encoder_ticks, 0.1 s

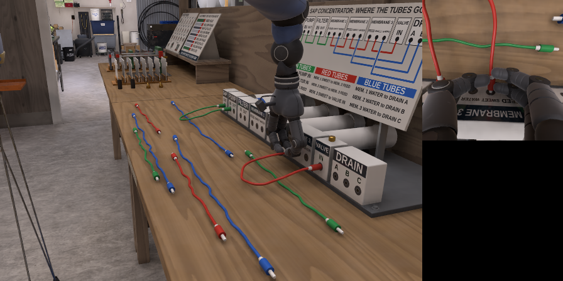R joints 90 65 -113 88 -64 -2 39, 739 -623 42, 6 -2 -100, 27 96 0, 3, tips 0 -16 160, 15 7 161, -15 13 161. Torso joints 826. Base. Camera 63 -1278 391, 53 79 -32, 83 -56 0
3078,2791,760,3051,1318,2028,2487,3,0,-16,160,15,7,161,-15,13,161,826,0,0,2048

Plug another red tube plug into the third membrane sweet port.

3076,2782,762,3034,1319,2034,2480,0,0,0,151,15,-6,153,-15,0,154,826,0,0,2048
